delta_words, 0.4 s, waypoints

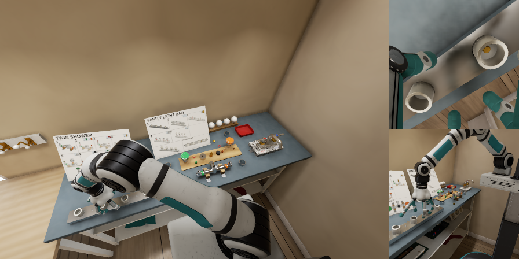R -436 838 274, 4 100 1, 30 0 -95, 75, tips 0 -44 147, 110 -36 132, 26 37 147, -27 38 147, -112 -36 130. Base. Camera 910, 0 72 69, 100 0 0

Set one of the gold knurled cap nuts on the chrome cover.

R right 79 up 29 away 20 cw 7 close 33t500518500i503499497m490485500r511485500l499499500
